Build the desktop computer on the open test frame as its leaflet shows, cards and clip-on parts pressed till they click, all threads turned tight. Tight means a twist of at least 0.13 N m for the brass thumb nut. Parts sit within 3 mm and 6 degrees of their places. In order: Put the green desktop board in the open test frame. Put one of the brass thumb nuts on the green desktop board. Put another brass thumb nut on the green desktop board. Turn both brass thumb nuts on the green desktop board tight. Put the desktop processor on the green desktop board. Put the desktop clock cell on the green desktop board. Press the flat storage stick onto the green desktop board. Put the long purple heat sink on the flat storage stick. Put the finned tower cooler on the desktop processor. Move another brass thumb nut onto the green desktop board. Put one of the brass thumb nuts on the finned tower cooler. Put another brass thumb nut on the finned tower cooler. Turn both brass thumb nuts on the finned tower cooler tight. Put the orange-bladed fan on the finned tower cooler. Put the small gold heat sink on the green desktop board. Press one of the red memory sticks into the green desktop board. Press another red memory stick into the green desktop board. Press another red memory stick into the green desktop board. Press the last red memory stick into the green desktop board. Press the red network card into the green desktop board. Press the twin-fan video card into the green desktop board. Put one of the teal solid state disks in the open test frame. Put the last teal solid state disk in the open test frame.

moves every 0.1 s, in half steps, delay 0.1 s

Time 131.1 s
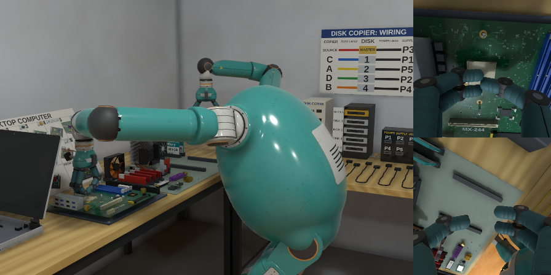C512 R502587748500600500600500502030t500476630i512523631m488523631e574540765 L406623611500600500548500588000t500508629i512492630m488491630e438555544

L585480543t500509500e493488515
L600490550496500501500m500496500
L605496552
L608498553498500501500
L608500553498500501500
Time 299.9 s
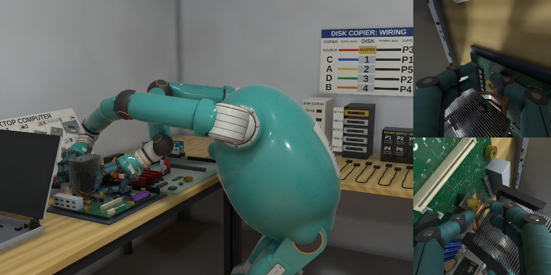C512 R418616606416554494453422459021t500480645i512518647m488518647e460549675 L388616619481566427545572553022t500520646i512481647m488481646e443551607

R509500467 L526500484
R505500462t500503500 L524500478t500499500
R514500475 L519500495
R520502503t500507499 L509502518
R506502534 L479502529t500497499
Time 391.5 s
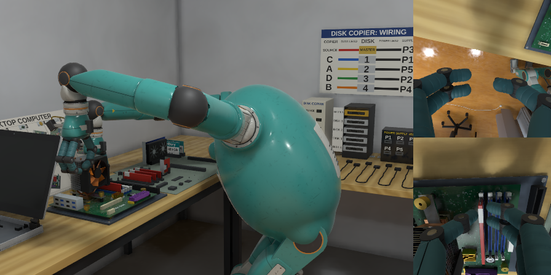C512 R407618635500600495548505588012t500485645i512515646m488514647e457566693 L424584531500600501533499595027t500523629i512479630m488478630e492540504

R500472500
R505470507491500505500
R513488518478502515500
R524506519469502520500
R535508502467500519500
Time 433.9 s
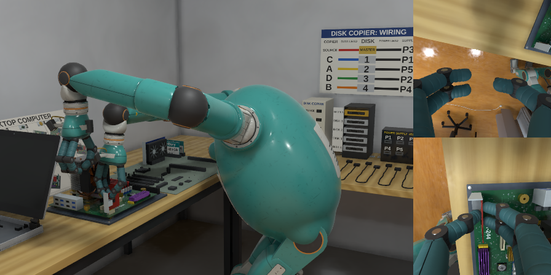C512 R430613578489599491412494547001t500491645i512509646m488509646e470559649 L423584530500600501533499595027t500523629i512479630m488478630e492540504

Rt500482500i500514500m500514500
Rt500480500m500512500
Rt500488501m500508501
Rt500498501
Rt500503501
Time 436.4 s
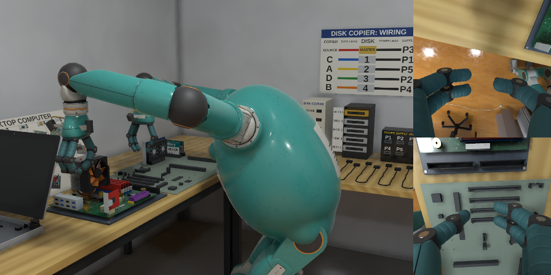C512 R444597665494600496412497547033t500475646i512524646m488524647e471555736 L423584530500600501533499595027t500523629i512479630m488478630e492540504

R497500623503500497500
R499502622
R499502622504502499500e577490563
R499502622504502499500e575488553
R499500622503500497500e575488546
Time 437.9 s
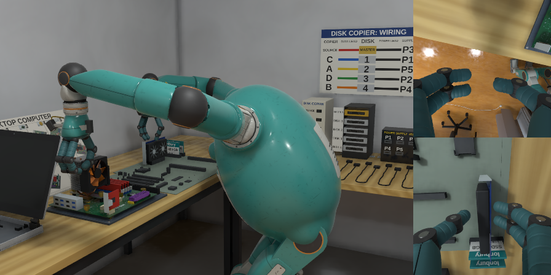C512 R443602738499600500412499548033t500475646i512524646m488524647e511553768 L423584530500600501533499595027t500523629i512479630m488478630e492540504

R512506525
R518514536502502499500
R519524538
R515530529
R507530512
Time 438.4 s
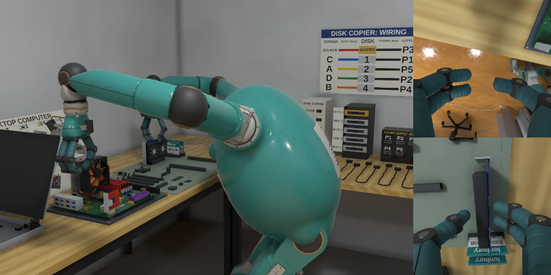C512 R446605744499600501412499548033t500475646i512524646m488524647e516552770 L423584530500600501533499595027t500523629i512479630m488478630e492540504

R501522504
R500510500
hold
hold
Rt500501500m500499500
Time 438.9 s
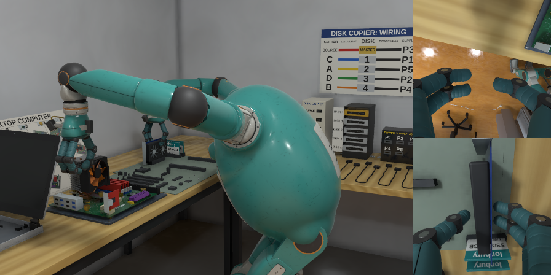C512 R447610746499600501412499548033t500475646i512524646m488524647e518553770 L423584530500600501533499595027t500523629i512479630m488478630e492540504

Rt500506500i500496501m500495500
hold
Rt500506500i500496500m500495500
Rt500506500i500494500m500495500
Rt500505500i500494500m500495500
Rt500501500i500499500m500499500
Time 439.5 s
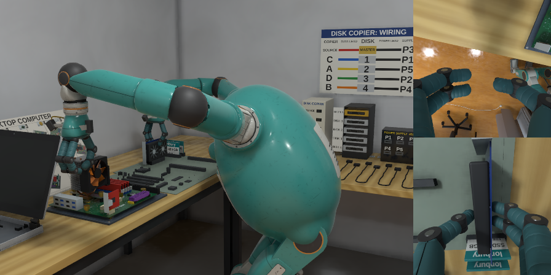C512 R447610746499600501412499548020t500482646i512519647m488519647e518553770 L423584530500600501533499595027t500523629i512479630m488478630e492540504

Rt500514494i500490496m500489496
Rt500527486i500480491m500479491
Rt500534480i500474488m500473487
Rt500532481
R500494500t500532481i500474488m500473487
R500486500
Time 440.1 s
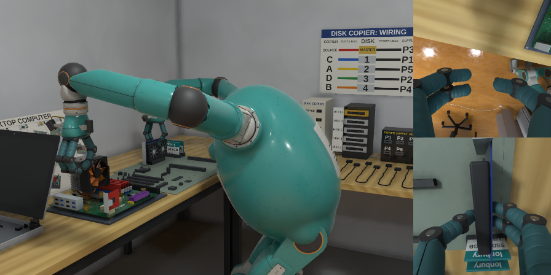C512 R447610746499600501412499548016t500484645i512518646m488518647e518553770 L423584530500600501533499595027t500523629i512479630m488478630e492540504

R499476498
R501466497
R502460478
R507458446e485486493
R511464415
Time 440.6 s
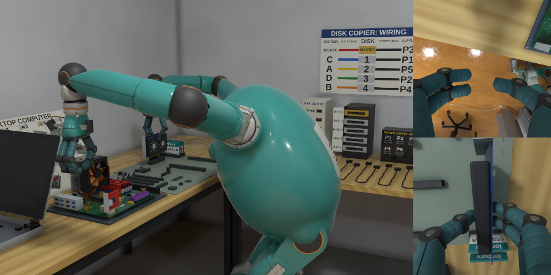C512 R448602743499600501413499548016t500484645i512518646m488518647e517552770 L423584531500600501533499595027t500523629i512479630m488478630e492540504

R514470394
R514474384
R516476383
R513476382
R509480381e417498454
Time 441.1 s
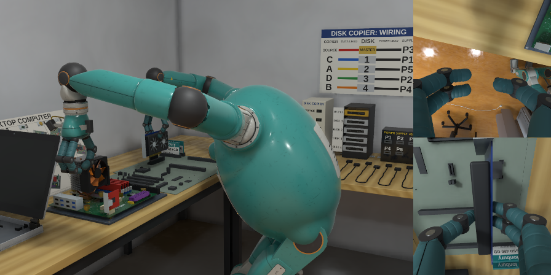C512 R451595713499600501412499548016t500484645i512518646m488518647e505551766 L423584531500600501533499595027t500523629i512479630m488478630e492540504

R502484380e413496445
R497488379e411496435
R493494379e416482425
R489496380e421478414
R487496381500500500500e428480410
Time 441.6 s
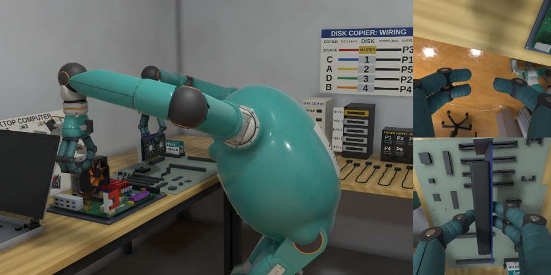C512 R451592678500600502412499548016t500484645i512518646m488518647e478549745 L423584530500600501533499595027t500523629i512479630m488478630e492540504

R485498380
R485498380
R487500381
R486496379
R485496382
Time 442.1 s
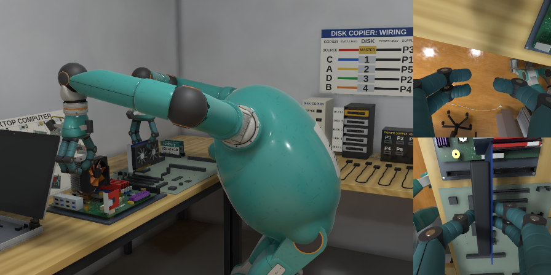C512 R447592648500600502413499548016t500484645i512518646m488518647e464547722 L423584530500600501533499595027t500523629i512479630m488478630e492540504

R487498381
R486498379
R480498379
R473500384
R462506394
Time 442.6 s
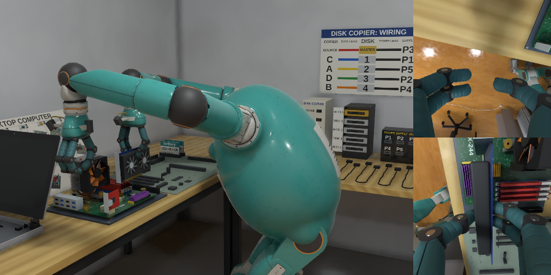C512 R443592616500600502413499549016t500484645i512518646m488518647e459545690 L423584530500600501533499595027t500523629i512479630m488478630e492540504

R448510408
R444518425
R452534447
R466540468
R482524487
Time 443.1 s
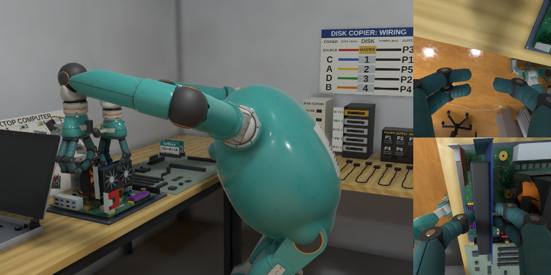C512 R430599595500600502413499548016t500484645i512518646m488518647e466549659 L423584530500600501533499595027t500523629i512479630m488478630e492540504

R493506498
hold
Rt500531482i500473487
R500498500
R502498499501500502500
R501500497
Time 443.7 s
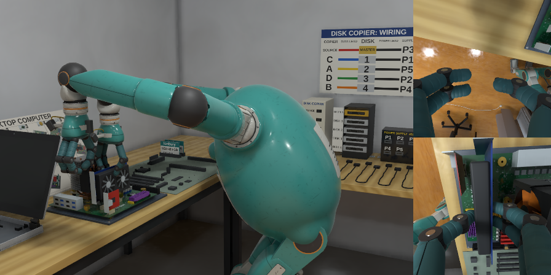C512 R429600594499600502412498548016t500484645i512518646m488518647e466549658 L423584530500600501533499595027t500523629i512479630m488478630e492540504

hold
R500504500
R500506500
R500510500
R500510500
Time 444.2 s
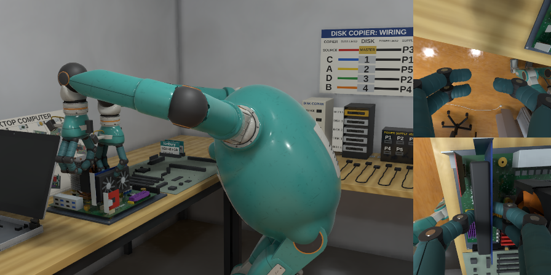C512 R429601594498600502413498548016t500484645i512518646m488518647e466550658 L423584530500600501533499595027t500523629i512479630m488478630e492540504

R502510499
R500506500
R500506500
R501506502
R503506501
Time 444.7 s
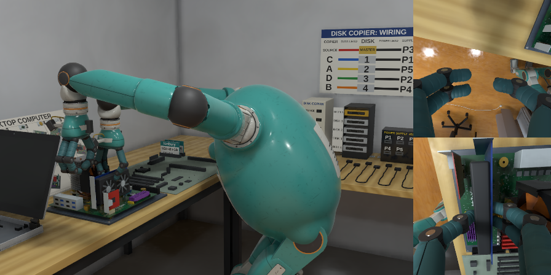C512 R429604594498600502413498548016t500484645i512518646m488518647e465551658 L423584530500600501533499595027t500523629i512479630m488478630e492540504

R500504500
R500504500
hold
R500498500
hold
hold
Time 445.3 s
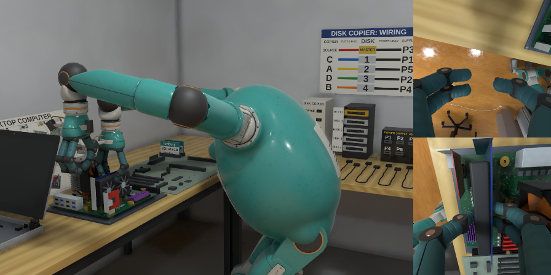C512 R430605594498600502413497548016t500484645i512517646m488517646e465552659 L423584530500600501533499595027t500523629i512479630m488478630e492540504

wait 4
R500502500
R500506500
R500508500
R500512500
R500516500
R498520501
R498522501
R498524501t500532481i500474488
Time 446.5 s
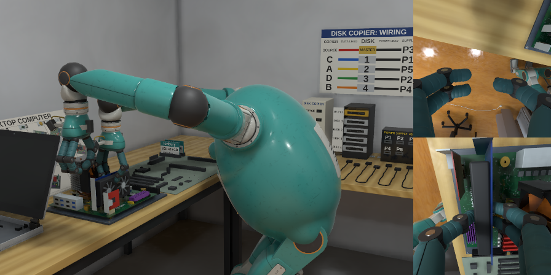C512 R430605594498600502413497548016t500484645i512517646m488517646e465552659 L424584530500600501533499595027t500523629i512479630m488478630e492540504

R497500499500500500500
hold
hold
hold
hold
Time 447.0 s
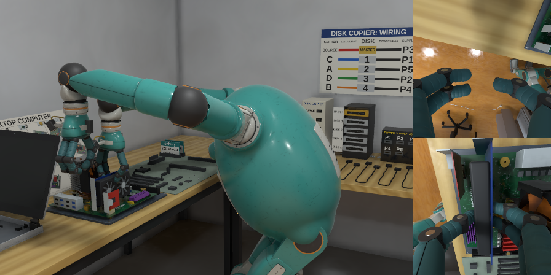C512 R430605594498600502413497548016t500484645i512517646m488517646e465552659 L424584531500600501533499595027t500523629i512479630m488478630e492540504

hold
R500498500
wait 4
R497502499t500517492i500486495m500486495
Rt500501500i500499500m500499500
Rt500499500i500501500m500501500
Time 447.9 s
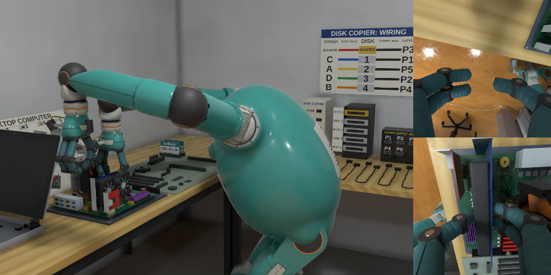C512 R429605594498600502413497548019t500482645i512518646m488518647e465552659 L424584531500600501533499595027t500523629i512479630m488478630e492540504

Rt500498500i500503500m500503500
Rt500498500i500503500m500503500
hold
Ri500501500
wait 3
R501490502
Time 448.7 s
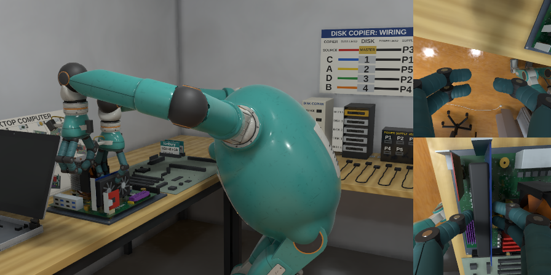C512 R429605594498600502413497548024t500480645i512521646m488521647e465552659 L423584530500600501533499595027t500523629i512479630m488478630e492540504

R501474502
R504458516500504500500t500499500
R509446541500510500500
R513438568500516500500t500498500
R516436588500522500500
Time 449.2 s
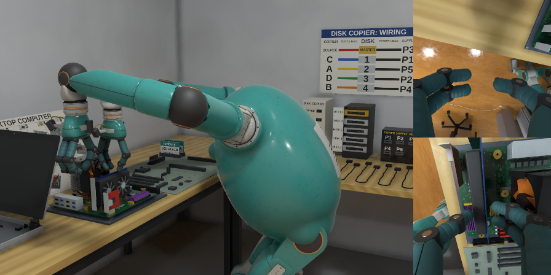C512 R431594602497600502416497554026t500479645i512521646m488521647e463546669 L423584530500600501533499595027t500523629i512479630m488478630e492540504

R520436597499524498500i500501500
R521436601499526498500t500499500e497456606
R521436601499526498500e509446603
R523436600502526499500e520444597
R522438603502526499500e529442594
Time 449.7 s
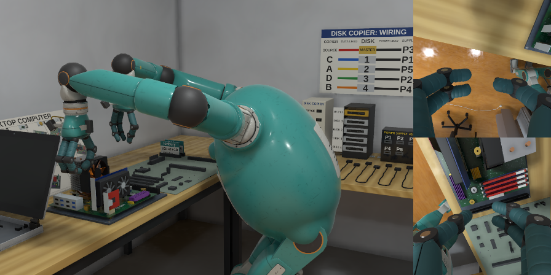C512 R436578626497600501429498571027t500477645i512522647m488521647e461536692 L423584530500600501533499595027t500523629i512479630m488478630e492540504

R522440603501526497500e533454592
R523446607499526498500e535468594
R523460611499526498500e547466596
R521472614499526498500e555468595
R522484616500526500500
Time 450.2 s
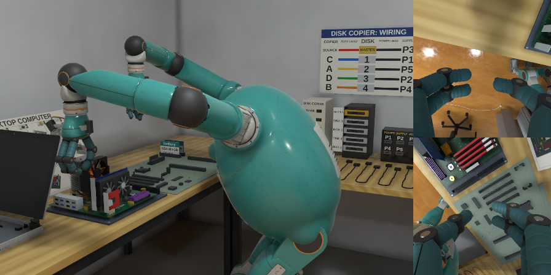C512 R442565655498600501448498586028t500477645i512522647m488521647e471525718 L423584530500600501533499595027t500523629i512479630m488478630e492540504

R525496617502526499500
R523500617501526497500
R523500617499524498500
R524500619500524500500e575512581
R524500619500526500500e579512573
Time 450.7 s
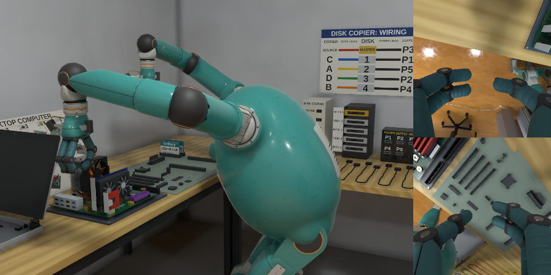C512 R449564690498600501472499596028t500477645i512522647m488521647e491526748 L423584530500600501533499595027t500523629i512479630m488478630e492540504

R525500617502526499500e578516565
R522504616502524499500e577520557
R522512616500526500500e579522549
R522522616500526500500
R523536611500526500500
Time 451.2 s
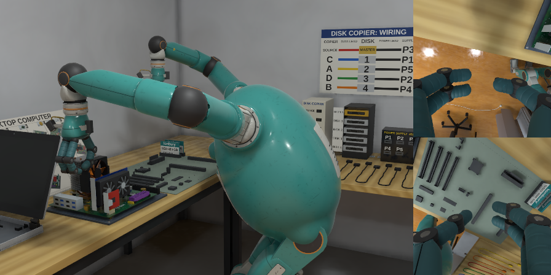C512 R455566721498600501496499600028t500477645i512522647m488521647e513532763 L423584530500600501533499595027t500523629i512479630m488478630e492540504

R520552604499526498500
R518564598500526500500
R516572594502526499500
R517572592502526499500
R517574592500526500500
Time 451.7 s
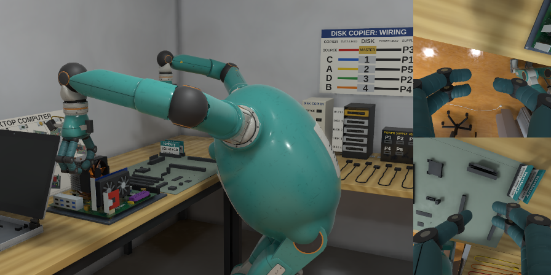C512 R460581746499600501518500598028t500477645i512522647m488521647e528538769 L423584530500600501533499595027t500523629i512479630m488478630e492540504

R517574592501524502500
R517574592501524502500
R517574592500526500500
R517568585500524500500
R514556572501520502500
